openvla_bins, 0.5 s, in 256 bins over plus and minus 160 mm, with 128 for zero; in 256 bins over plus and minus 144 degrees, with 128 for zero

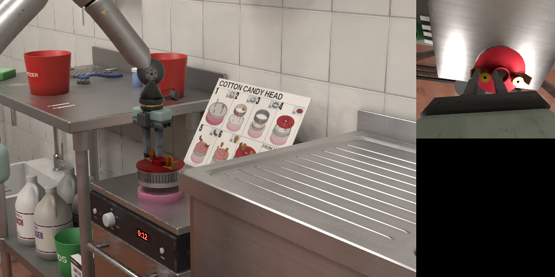R -155 33 1956, 1 97 26, 78 16 -61, 33. Base. Camera 661, -1 -97 -26

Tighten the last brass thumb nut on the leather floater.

128 128 128 128 73 113 76 128 128 128
